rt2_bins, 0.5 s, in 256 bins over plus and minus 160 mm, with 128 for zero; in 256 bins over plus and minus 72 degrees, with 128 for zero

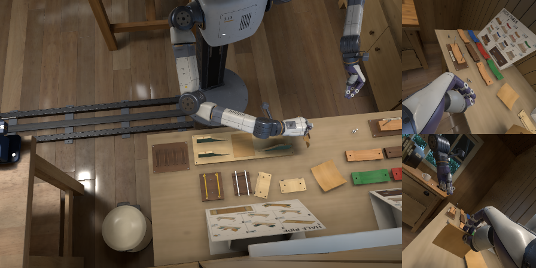R 609 139 178, 14 58 -80, 19 78 60, 6, tips 15 36 124, 23 57 126, 6 58 124, -10 43 56, -22 42 51. L 540 381 202, 54 -57 -62, -43 -82 39, 0, tips 15 -43 124, 24 -51 126, 6 -51 125, -10 -41 61, -21 -40 55. Base. Camera 954 -473 1528, -33 13 -94, 34 94 1

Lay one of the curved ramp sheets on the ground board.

0 114 82 147 74 140 123 255 128 128 128 128 128 128 128 128 128 128 128 128 128 128 128 128 128 128 128 128 128 255 128 128 128 128 128 128 128 128 128 128 128 128 128 128 128 128 128 128
